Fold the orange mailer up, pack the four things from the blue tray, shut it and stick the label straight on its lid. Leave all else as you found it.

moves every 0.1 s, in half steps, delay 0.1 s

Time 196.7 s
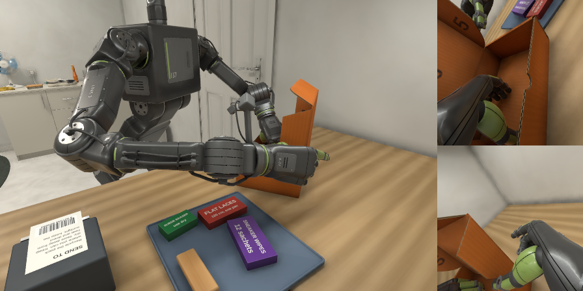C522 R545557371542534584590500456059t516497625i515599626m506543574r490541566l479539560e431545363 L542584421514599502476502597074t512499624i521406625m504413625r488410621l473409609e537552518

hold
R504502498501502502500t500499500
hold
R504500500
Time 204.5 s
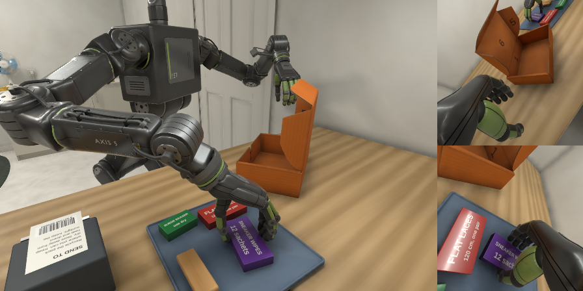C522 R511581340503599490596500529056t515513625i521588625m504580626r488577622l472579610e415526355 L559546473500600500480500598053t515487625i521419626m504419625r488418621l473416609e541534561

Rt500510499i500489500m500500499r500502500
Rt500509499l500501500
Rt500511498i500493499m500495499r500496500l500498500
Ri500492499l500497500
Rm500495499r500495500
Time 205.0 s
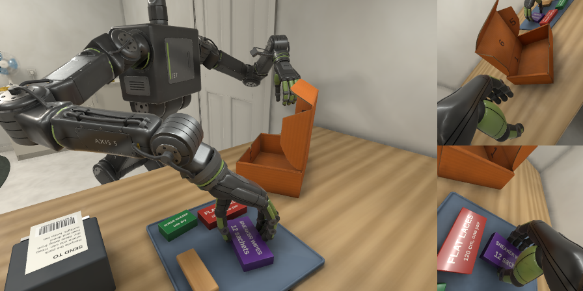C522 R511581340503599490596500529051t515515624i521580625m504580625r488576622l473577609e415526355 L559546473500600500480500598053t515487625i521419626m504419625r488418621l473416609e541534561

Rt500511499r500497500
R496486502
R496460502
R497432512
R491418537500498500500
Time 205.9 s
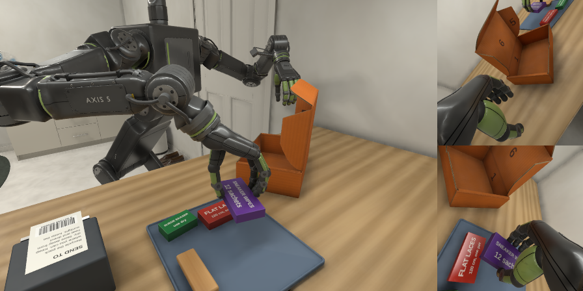C522 R506562355503599489595501532051t515515624i521580625m504580625r488575622l473576609e408515354 L559546473500600500480500598053t515487625i521419626m504419625r488418621l473416609e541534561

R508484609502494499500
R525490608502494499500
R540492605502494499500
R547496602502494499500
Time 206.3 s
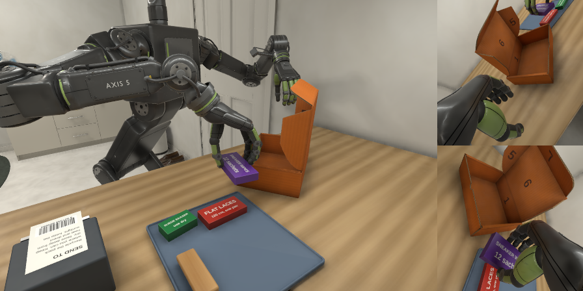C522 R510560379504599490593500537051t515515624i521580625m504580625r488575622l473576609e416523354 L559546473500600500480500598053t515487625i521419626m504419625r488418621l473416609e541534561

R553498601502494499500
R560500596500494500500
R564500591500494500500
R567500588502494499500
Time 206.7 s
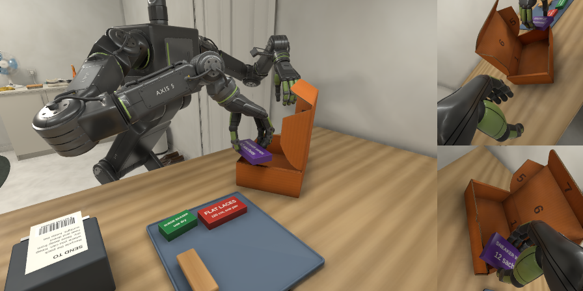C522 R522560400504599490591500541051t515515624i521580625m504580625r488575622l473576609e440537359 L559546473500600500480500598053t515487625i521419626m504419625r488418621l473416609e541534561

R569500587502492499500
R570500589500492500500
R562510577500494500500
R548532559
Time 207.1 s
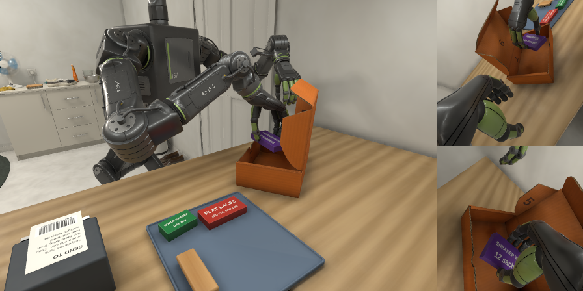C522 R538561419504599491589500546051t515515624i521580625m504580625r488575622l473576609e462542369 L559546473500600500480500598053t515487625i521419626m504419625r488418621l473416609e541534561

R532554533
R516568510
R507570497
R504562494
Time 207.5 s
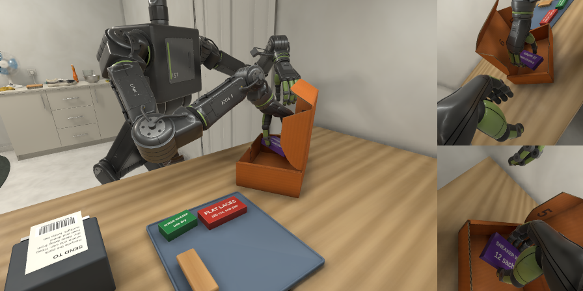C522 R545573425504599491588500547051t515515624i521580625m504580625r488575622l473576609e463548374 L559546473500600499480501598053t515487625i521419626m504419625r488418621l473416609e541534561

R503542496500498500500
R499518498
hold
R497498499t501512499m500497500r500497499
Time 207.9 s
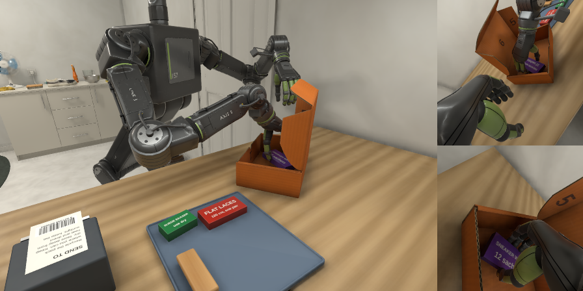C522 R545581425504600491588501548051t515515624i521580625m504580625r488575622l473576609e461550375 L559546473500600499480501598053t515487625i521419626m504419625r488418621l473416609e541534561

hold
hold
hold
hold
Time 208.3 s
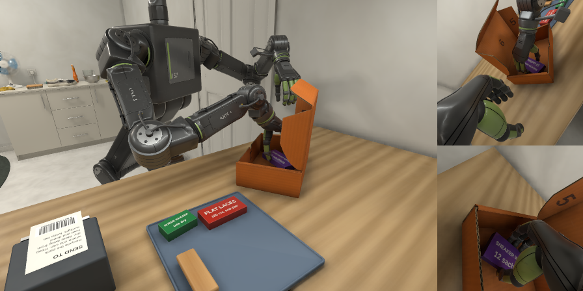C522 R545581425504600491588500548050t516515625i521580625m504580625r487575622l473576609e461550375 L559546473500600499480501598053t515487625i521419626m504419625r488418621l473416609e541534561

R498498496
hold
Rt499512499r500498500
hold
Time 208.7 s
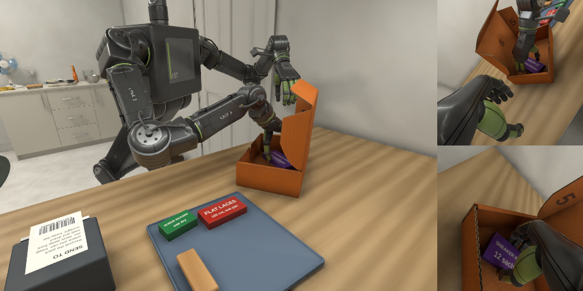C522 R545581424504600491588500548050t516515625i521580625m504580625r487575622l473576609e461550375 L559546473500600499480501598053t515487625i521419626m504419625r488418621l473416609e541534561

hold
R498502501
R498506501
R496508502
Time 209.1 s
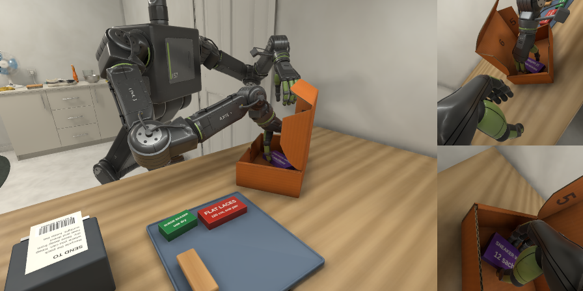C522 R545582424505599491588500548050t516515625i521580625m504580625r487575622l473576609e461550375 L559546473500600499480501598053t515487625i521419626m504419625r488418621l473416609e541534561

R496510500
R497498499
R497496499t498512498
hold
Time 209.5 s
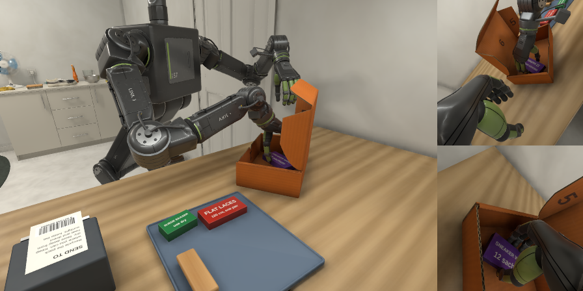C522 R545582424505599491588500548050t516515625i521579625m504580625r487575622l473576609e461550375 L559546473500600499480501598053t515487625i521419626m504419625r488418621l473416609e541534561

hold
hold
hold
Rt500507499i500496500m500498500r501499500
Rt500501500i500499500m500499500r500499500
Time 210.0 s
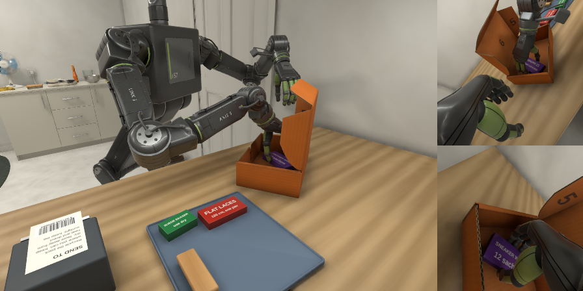C522 R545582424505599491588500548050t515514624i521579625m504580625r487575622l473576609e461550375 L559546473500600499480501598053t515487625i521419626m504419625r488418621l473416609e541534561

Rt500498500i500502500m500502500r500502500l500502500
Rt500496500i500504500m500504500r500504500l500504500
Rt500494500i500506500m500506500r500510500l500510500
Ri500504500m500504500r500511500l500507500
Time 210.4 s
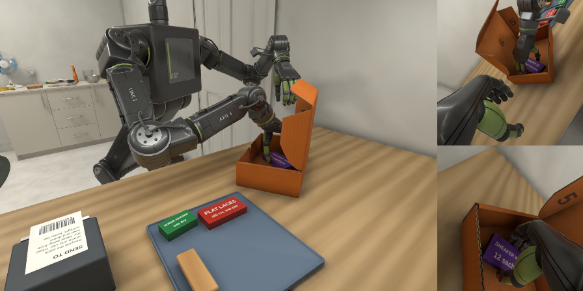C522 R545582424504599491588500548056t515511624i521582625m504583626r487578622l473579609e461550375 L559546473500600499480501598053t515487625i521419626m504419625r488418621l473416609e541534561

Rt500497500r500507500
Rl500503500
Rt500501500
hold
hold
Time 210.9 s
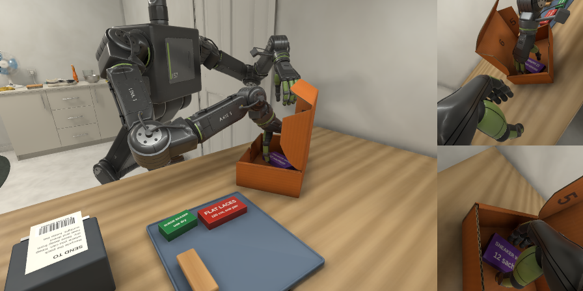C522 R545582424504600491588500548063t515508624i521585625m504586626r487586622l472588609e461550375 L559546473500600499480501598053t515487625i521419626m504419625r488418621l473416609e541534561

R496472500499500498500
R494444501
R491422500
R484416494500504500500t500494500i500506500m500506500r500506500l500505499
